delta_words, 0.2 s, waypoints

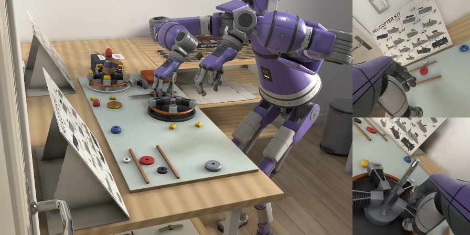R -11 612 1498, -3 100 -4, -76 -5 -65, 21, tips 15 30 124, 23 66 125, 5 66 125, -10 43 56. L 127 461 1195, 0 100 0, 79 0 61, 40, tips 15 -19 124, 24 -74 125, 6 -74 125, -10 -40 66. Base. Camera 675, 2 43 90, 100 -6 0

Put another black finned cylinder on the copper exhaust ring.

R right 0 open 1t500499500i500501500m500501500r500500500 L right 0t500501500i500500500m500500500r500500500 B500500500
